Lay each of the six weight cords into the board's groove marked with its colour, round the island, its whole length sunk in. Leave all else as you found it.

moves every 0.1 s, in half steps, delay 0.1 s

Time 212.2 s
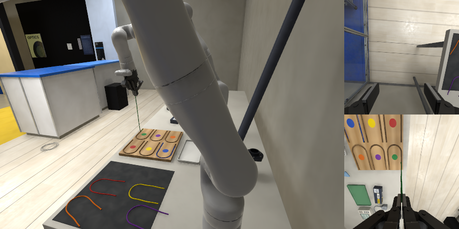C522 R448567503508596528404500527002e517467488 L419578282500600500523500597085e482467317

R486556447492500503500
R491556445491498505500e484510483
R501558443489498504500e492506485
R517556451488500506500
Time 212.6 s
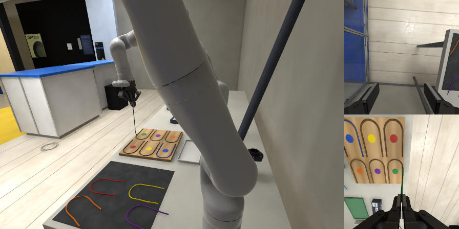C522 R446580491507597523404500527002e512470484 L419578282500600500523500597085e482467317

R535558459487500505500
R551556473487500505500
R557556492487500505500
R557556512487500505500
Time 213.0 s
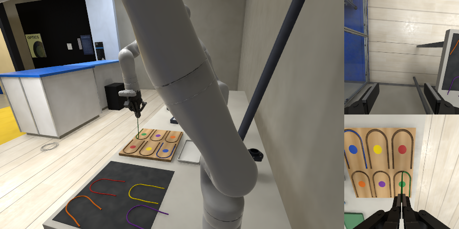C522 R454593483504599514404500527002e514469484 L419578282500600500523500597085e482467317

R552556530488500503500
R538556545488500503500
R523556553489500504500
R517558557490500502500
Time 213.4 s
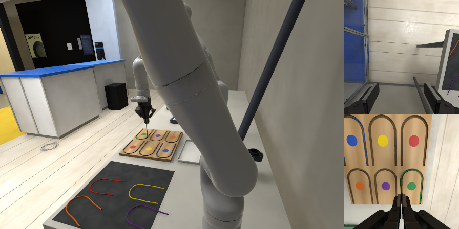C522 R464606491502600505404500527002e516468491 L419578282500600500523500597085e482467317

R515556556492500503500
R514554553
R513550546497500501500
R511542537
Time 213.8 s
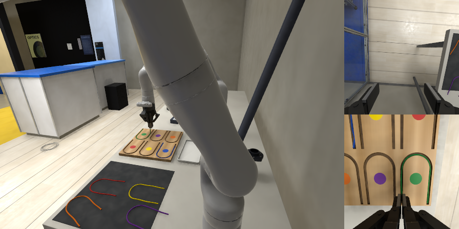C522 R467618502500600500404500527002e511472501 L419578282500600500523500597085e482467317

R508532528
R505520518
R503514512
R500506504
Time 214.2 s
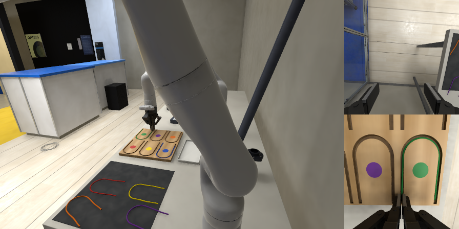C522 R469624508501600500404501527002e507475506 L419578282500600500523500597085e482467317

hold
hold
R500500500500500500510
R500500500500500500507
hold
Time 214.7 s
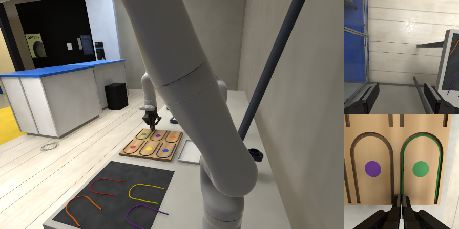C522 R469625508500600500404500527002e506476507 L419578282500600500523500597085e482467317

hold
hold
hold
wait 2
R500488500500500500508
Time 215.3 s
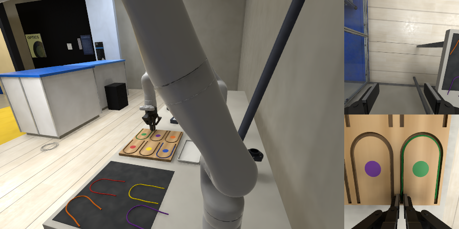C522 R469625508500600500404500527008e506476507 L419578282500600500523500597085e482467317

R501474498
R501458489499504502500
R506452474500510500500
R508456451500518500500
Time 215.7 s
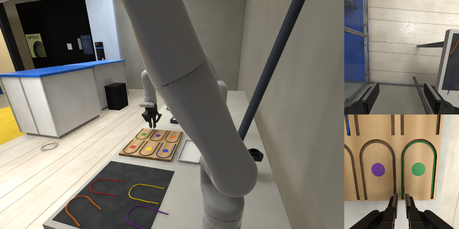C522 R469618506500600500404500529016e511473506 L419578282500600500523500597085e482467317

R514468429500526500500e525478439
R518484420501532498500e515484427
R517496415500532500500e508492433
R517500415500532500500
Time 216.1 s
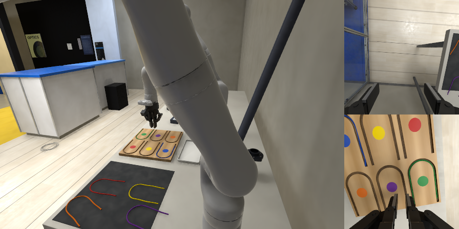C522 R472612491500600500413500549016e517468494 L419578282500600500523500597085e482467317

R517500413500532500500
R517500415500532500500
R518500416500530500500
R517500415500530500500
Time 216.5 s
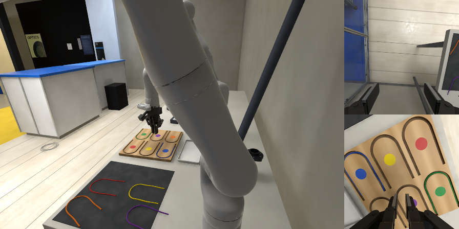C522 R476613472500600500427500569016e518467481 L419578282500600500523500597085e482467317

R517500415500532500500
R517500415500532500500e519504427
R519500409500532500500e530508410
R519500405500534500500e535512404
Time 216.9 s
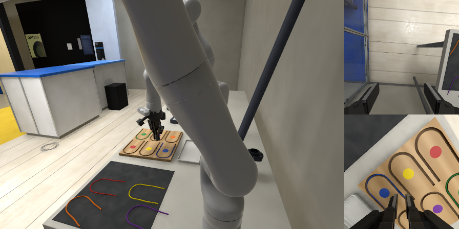C522 R480612453500600500446500584016e522467467 L419578282500600500523500597085e482467317

R520502403500536500500e541518402
R520504399500538500500e548524396
R520506394500538500500e554532393
R523510387500540500500e564544386
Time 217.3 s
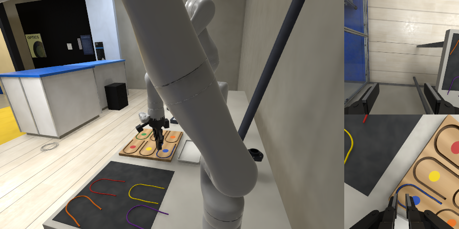C522 R484613431500600500473500596016e531471445 L419578282500600500523500597085e482467317

R525514379500544500500e575560376
R525520374500546500500e583578374
R525522374500546500500e586594377
R523522387500540500500e571588403
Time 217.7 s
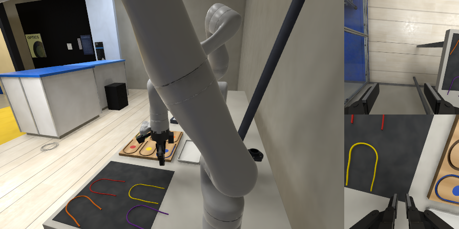C522 R489616404500600500507500600016e547484419 L419578282500600500523500597085e482467317

R519520405500532500500e545566439
R512518433500524500500
R509514458500516500500
R502506481500508500500
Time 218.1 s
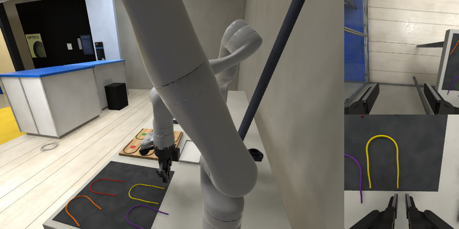C522 R493620385500600500530500595016e559499403 L419578282500600500523500597085e482467317

R500502496
R500502500498500499500
hold
hold
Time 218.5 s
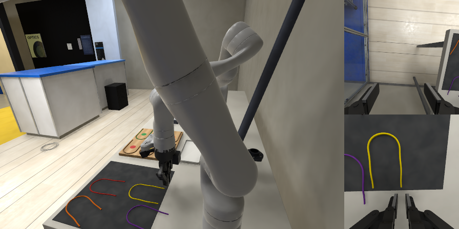C522 R493620384500600500532500595016e559501402 L419578282500600500523500597085e482467317

R490502502500498500500
R477510507500496500500
R474522508500496500500
R484536506500496500500
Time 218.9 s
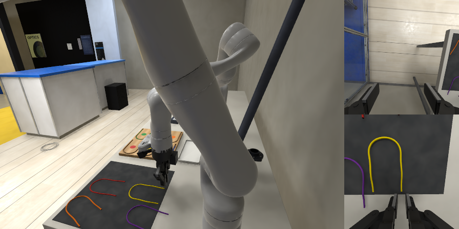C522 R490622385500600500530500595016e556501402 L419578282500600500523500597085e482467317

R493536501
R495524502
R500512500
hold
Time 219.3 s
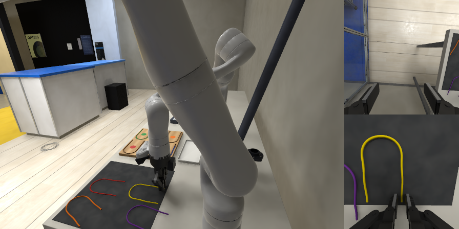C522 R488628385500600500529500596016e553505400 L419578282500600500523500597085e482467317

hold
R499502502500500500484
hold
hold
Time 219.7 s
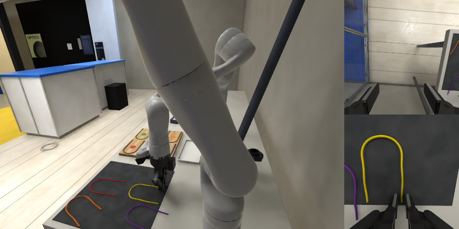C522 R488628385500600500529500596008e553505400 L419578282500600500523500597085e482467317

hold
R500504500
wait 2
R500494500
R500478500e507494503
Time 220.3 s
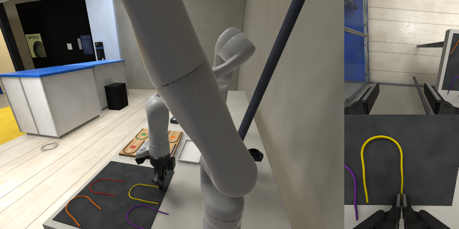C522 R488628385500600500529500596002e552505400 L419578282500600500523500597085e482467317

R500440500499500497500e512472517
R501404498500500496500e509452531
R498378499498496490500e493442543
R500372500497490483500e470442552
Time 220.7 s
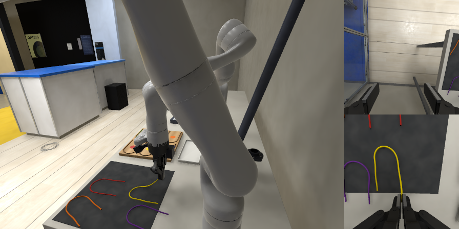C522 R488612385502600499528501596002e554499404 L419578282500600500523500597085e482467317

R498366504496486476500e435436571
R501368503496480471500e411438584
R501368503495476473500e408452585
R503376504498472477500e415472570
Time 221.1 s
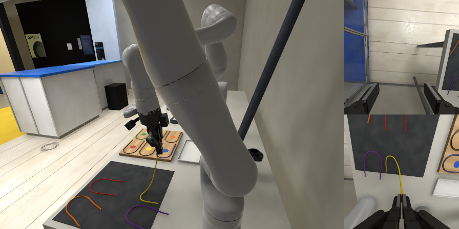C522 R488584385519598497516500599002e543485419 L419578282500600500523500597085e482467317

R503396504500470482500e434492544
R501418507502468487500
R498450517502466492500
R491474527500466496500
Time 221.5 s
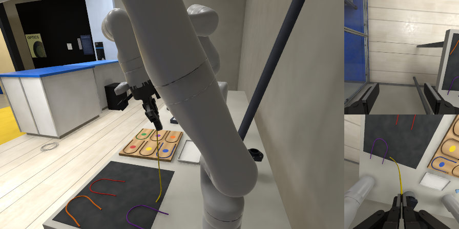C522 R489563387529596502492500600002e530481429 L419578282500600500523500597085e482467317

R483480541499468497500
R474472554501468498500 L500500500
R466462566500468500500
R460462578500468500500
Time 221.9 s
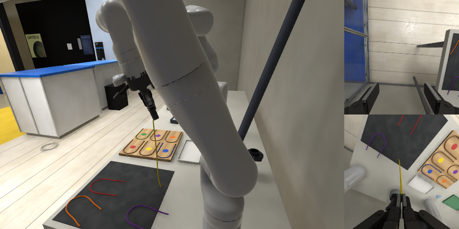C522 R484557397529595510468500595002e527481432 L419578282500600500523500597085e482467317

R451464592502468501500e475484548
R446472603502468501500e463480567
R446484603501468498500e464482569
R449492597500468500500e476486555
